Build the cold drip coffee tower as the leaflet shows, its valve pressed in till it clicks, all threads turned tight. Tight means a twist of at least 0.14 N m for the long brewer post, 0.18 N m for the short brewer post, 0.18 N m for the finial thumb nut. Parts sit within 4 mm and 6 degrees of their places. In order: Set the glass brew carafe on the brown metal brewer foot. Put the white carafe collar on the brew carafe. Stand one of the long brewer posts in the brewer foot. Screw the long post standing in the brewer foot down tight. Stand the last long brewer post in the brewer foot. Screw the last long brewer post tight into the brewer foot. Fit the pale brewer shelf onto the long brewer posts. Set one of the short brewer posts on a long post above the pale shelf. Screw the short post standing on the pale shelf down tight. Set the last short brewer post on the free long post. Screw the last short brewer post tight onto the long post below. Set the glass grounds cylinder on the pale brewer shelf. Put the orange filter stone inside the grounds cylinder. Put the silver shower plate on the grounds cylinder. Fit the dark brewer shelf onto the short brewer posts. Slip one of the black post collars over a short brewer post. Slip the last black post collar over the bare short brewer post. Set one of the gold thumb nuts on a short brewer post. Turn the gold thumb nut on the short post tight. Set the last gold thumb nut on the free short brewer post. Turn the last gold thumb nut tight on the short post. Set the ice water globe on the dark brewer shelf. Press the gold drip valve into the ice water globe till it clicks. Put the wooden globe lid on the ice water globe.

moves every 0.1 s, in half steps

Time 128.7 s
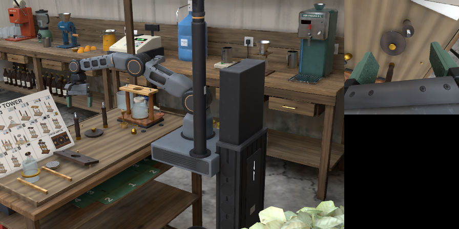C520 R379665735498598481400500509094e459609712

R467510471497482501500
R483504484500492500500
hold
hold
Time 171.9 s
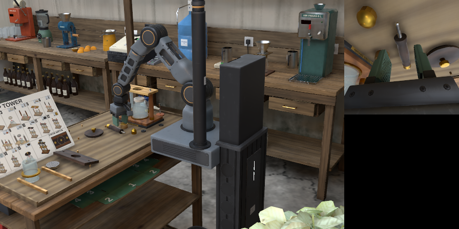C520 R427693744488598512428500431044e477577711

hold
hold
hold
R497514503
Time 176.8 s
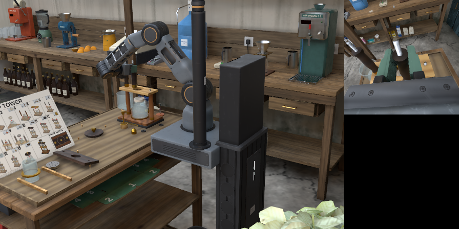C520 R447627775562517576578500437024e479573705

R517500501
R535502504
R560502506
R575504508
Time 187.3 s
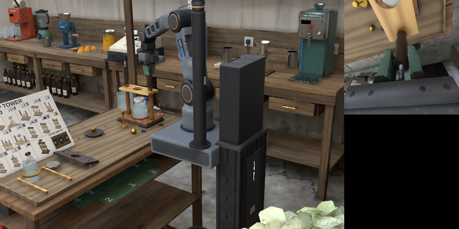C520 R466636775500600500570500571024e509560707

R500496500502440501500
R500500500502406501500
R500500500500390500500
R500500500500388500500
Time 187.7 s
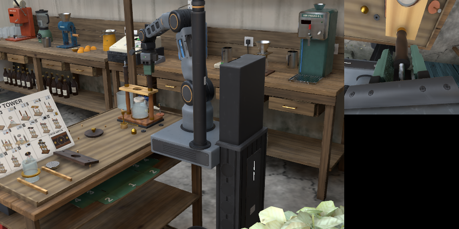C520 R466635775500600501519499598033e509560706

R500500500500388500500
R501500498500386500500
R500500500500386500500
R500500500500386500500
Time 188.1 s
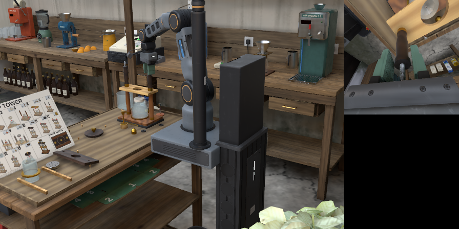C520 R466635775500600500440500580033e509560706

R500500500500388500500
R500500500502388501500
R500500500502386501500
R500500500503386499500
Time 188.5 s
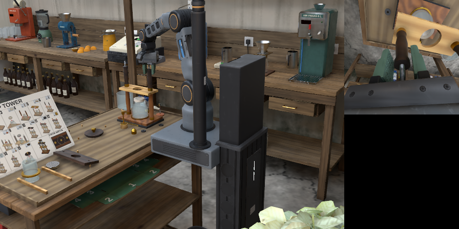C520 R466635775499600500402499521033e509560706

R500500500501388498500
R500500500500388500500
R500500500500386500500
R500500500500386500500
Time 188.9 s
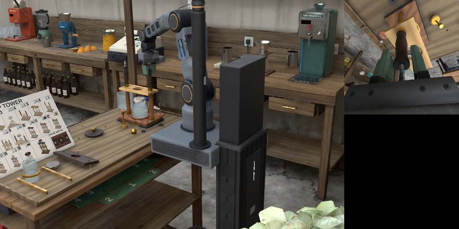C520 R466635775500600500425500434033e509560706

R500500500502386501500
R500500500502388501500
R500500500503388499500
R500500500501386498500
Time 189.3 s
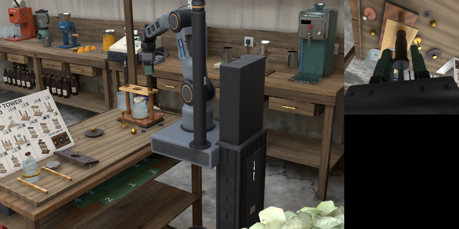C520 R466635775500600501498501400033e509560706

R500500500500386500500
R500500500500388500500
R500500500502388501500
R500500500502386501500
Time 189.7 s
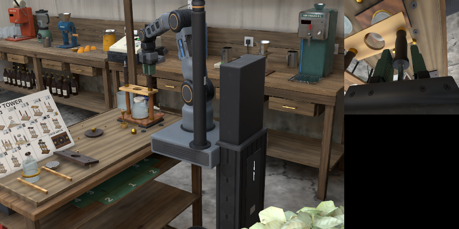C520 R466635775500600500572500431033e509560706

R500500500500386500500
R500500500501388498500
R500500500502388501500
R500498500502394501500
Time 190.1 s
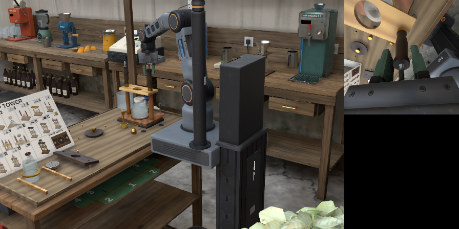C520 R466635775500600500600500496033e509560706

R502498501500432500500
R500500500
R500502500500496500500
R500500500
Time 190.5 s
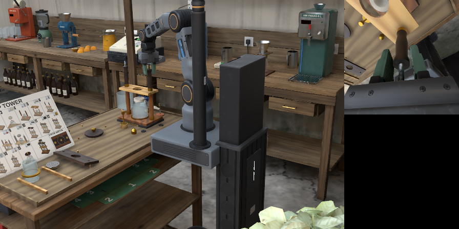C520 R466635775500600500593500536033e509560706

hold
R500500500500502500467
hold
R500502500500502500500
R500502500500510500500
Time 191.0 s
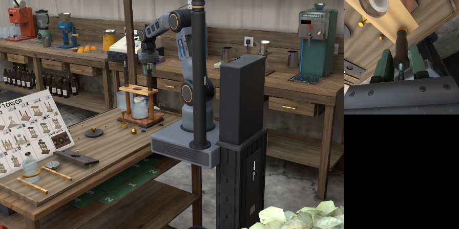C520 R466635775500600500593500535027e509560706

R500500500500526500500
R500500500500562500500
R500500500500594500500
R500500500498608499500
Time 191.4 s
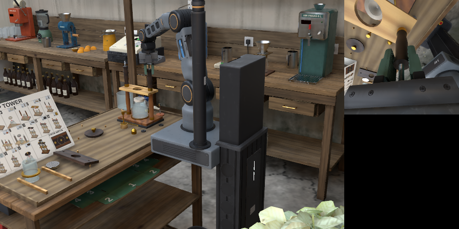C520 R466636775500600501600500495024e509560706

R500500500497612501500
R500500500497614501500
R500500500497614501500
R503500499497614501500
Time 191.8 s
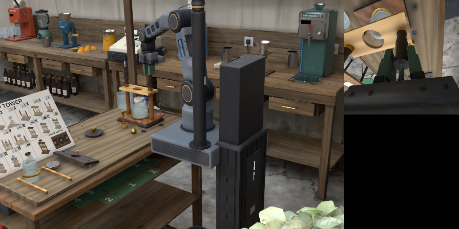C520 R466636775500600500564500423024e509560706

R503500499497614501500
R503500499498612499500
R503500499498612499500
R503500499497614501500
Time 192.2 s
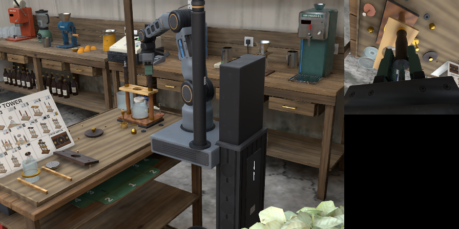C520 R466636775500600501487501401024e509560706

R501500498497614501500
R502500496497614501500
R502500496497614501500
R502500496497612501500
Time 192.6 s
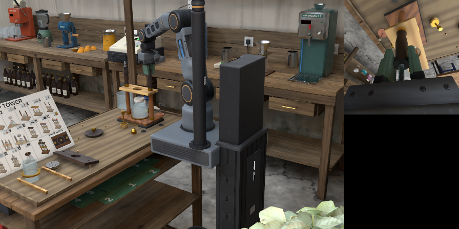C520 R466636775500600501418501443024e509560706

R502500496497612501500
R502500496497614501500
R502500496497614501500
R502498496497614501500
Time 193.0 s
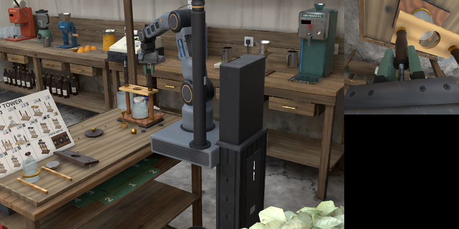C520 R466636775501600501402500522024e509560706

R501498498499614502500
R499498497499612502500
R499498497499612502500
R499498497499614502500
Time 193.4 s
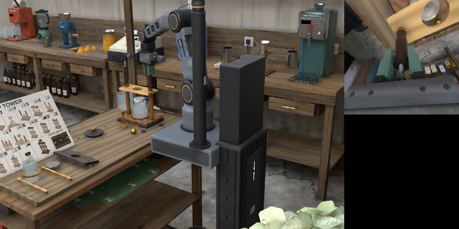C520 R466636775501600500450500587024e509560707

R499498497499614502500
R499498497499612502500
R498498499499612502500
R498498499499614502500
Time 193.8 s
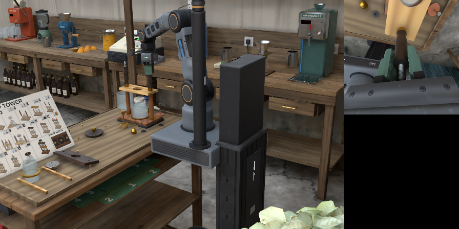C520 R466636775501600500530500595024e509560707

R498498499499606502500
R500498500501568503500
hold
hold
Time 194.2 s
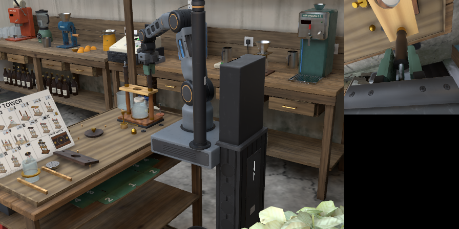C520 R466636775500600500573500568024e509560706

R500498500499500502500
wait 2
R498498499499500502510
R498498499499498502509
R498498499499488502500
R500498500499472502500
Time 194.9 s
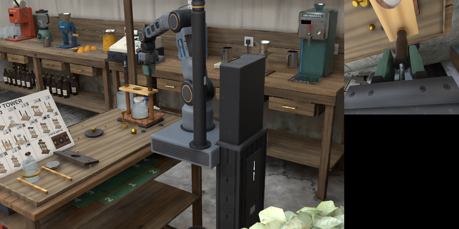C520 R466636775500600500571500571029e509560706

R500500500499440502500
R500500500502408501500
R500500500502390501500
R501500498500386500500
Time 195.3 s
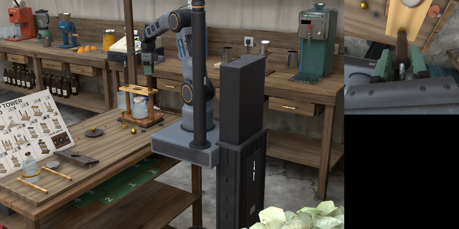C520 R466635775500600500508500600033e509560706

R502500501500388500500
R500500500502388501500
R500500500502386501500
R500500500501386498500
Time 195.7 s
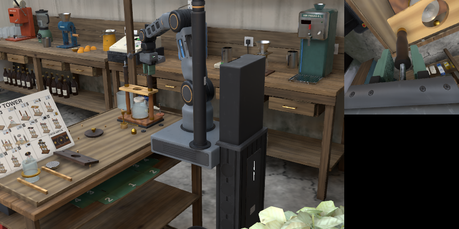C520 R466636775499600500432499574033e509560706

R500500500501386498500
R500500500500386500500
R500500500500388500500
R500500500502388501500
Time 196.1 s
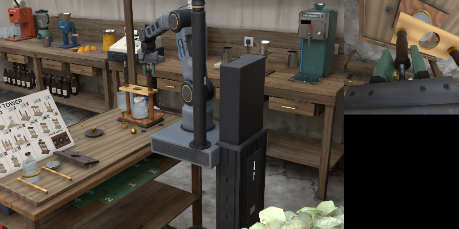C520 R466636775500600500401500510033e509560706

R500500500502386501500
R500500500500386500500
R500500500501388498500
R500500500500388500500
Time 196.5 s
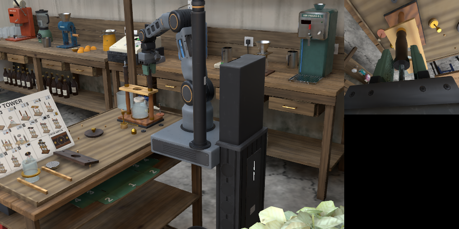C520 R466636775500600500432500426033e509560706

R500500500502386501500
R500500500502386501500
R500500500501386498500
R500500500501388498500
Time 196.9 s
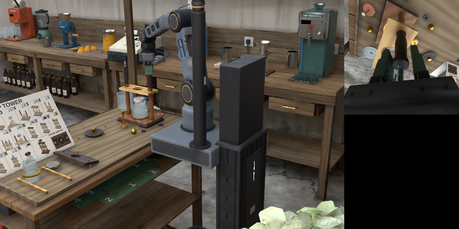C520 R466636775500600500509500400033e509560706

R500500500500388500500
R500500500502386501500
R500500500502386501500
R500500500500388500500
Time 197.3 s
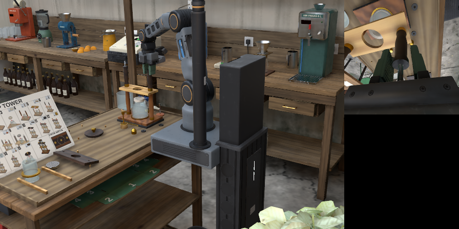C520 R466636775500600500579500439033e509560706

R500500500500388500500
R500500500502386501500
R500498500502386501500
R500498500500394500500
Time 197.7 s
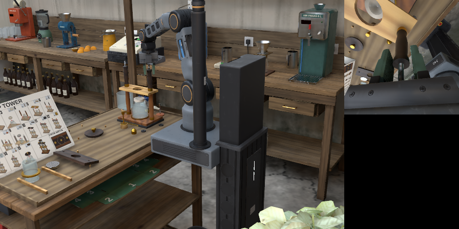C520 R466636774499600500600501507033e509560706

R500500500500434500500
R502502501500474500500
R502500501
hold
hold
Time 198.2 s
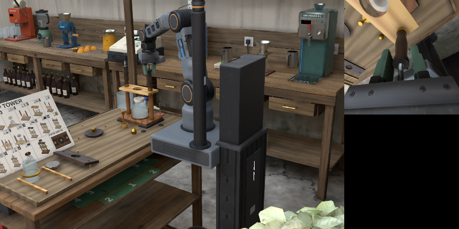C520 R467636775500600500593500537033e509560706

hold
hold
R498502499
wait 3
R502500501500502500467
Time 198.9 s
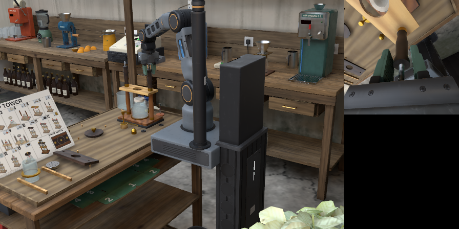C520 R466636775500600500593500536033e509560706

R500502500
R500502500500512500500
R500500500500526500500
R500500500500560500500
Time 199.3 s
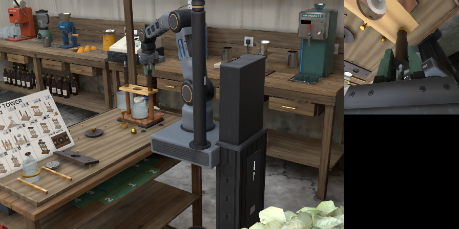C520 R466636775500600500597500522024e509560707

R500500500500594500500
R500500500500610500500
R500500500498612499500
R502500501498614499500
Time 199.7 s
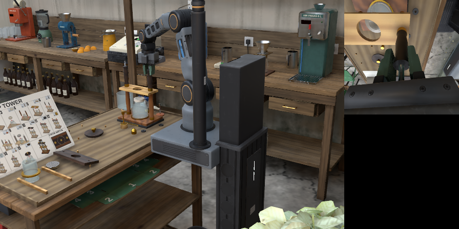C520 R466636775500600500584500447024e509560706

R502500501498614499500
R503498499498614499500
R503498499497612501500
R503498499497612501500
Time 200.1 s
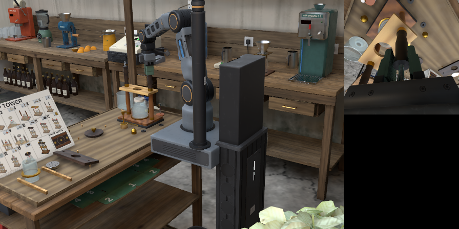C520 R466636775500600501518501402024e509560706

R503498499497614501500
R503498499497614501500
R501498498497614501500
R502498496497614501500
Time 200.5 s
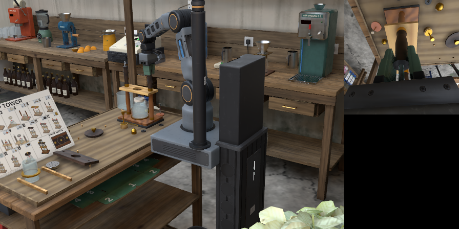C520 R466636775500600501439501421023e509560707

R502498496497614501500
R502498496497614501500
R502498496497614501500
R502498496497612501500
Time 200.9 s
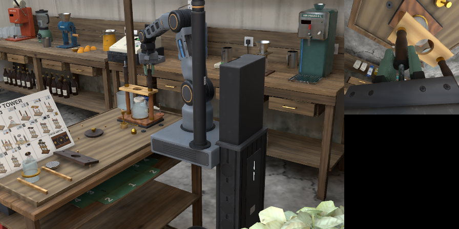C520 R466636775500600501400501492023e509560707

R502498496499612502500
R502498496499614502500
R499498497499614502500
R499498497499614502500
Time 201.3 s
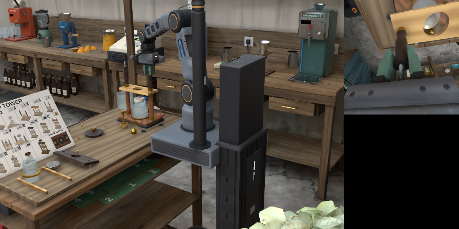C520 R466636775501600501426500568023e509560707

R499498497498612504500
R499498497498612504500
R499498497499614502500
R499498497499614502500
